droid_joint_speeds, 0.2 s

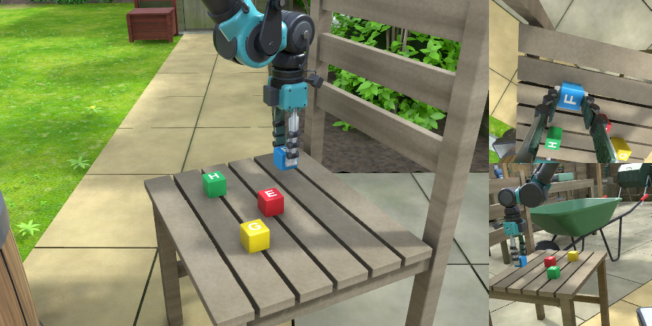R joints -85 74 142 0 90 15, 284 729 498, 0 0 -100, 94 -35 0, 39. Camera 860 65 920, -65 61 -45, 69 72 -2

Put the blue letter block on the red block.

[0.11, -0.39, 0.19, 0.00, 0.00, -0.11, 1.00]
